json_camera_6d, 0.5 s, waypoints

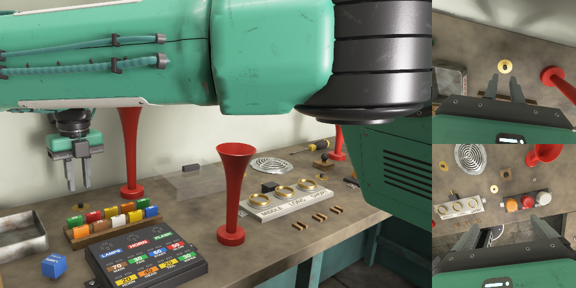R 404 -168 971, -4 95 30, 83 -14 55, 110. L -319 92 808, -4 95 30, 78 -16 60, 25. Base. Camera 412, 4 -95 -30
{"right": {"position": [0.404, -0.168, 0.971], "rotation": [-0.563, -0.270, 0.781, 0.825, -0.138, 0.547], "gripper": 0.110}, "left": {"position": [-0.319, 0.092, 0.808], "rotation": [-0.624, -0.255, 0.738, 0.780, -0.161, 0.604], "gripper": 0.025}, "base": [0.000, 0.000, 0.000]}

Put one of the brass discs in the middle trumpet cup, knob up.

{"right": {"position": [0.404, -0.168, 0.971], "rotation": [-0.563, -0.271, 0.781, 0.825, -0.139, 0.547], "gripper": 0.110}, "left": {"position": [-0.324, 0.140, 0.831], "rotation": [-0.624, -0.260, 0.737, 0.781, -0.160, 0.604], "gripper": 0.025}, "base": [0.000, 0.000, 0.000]}
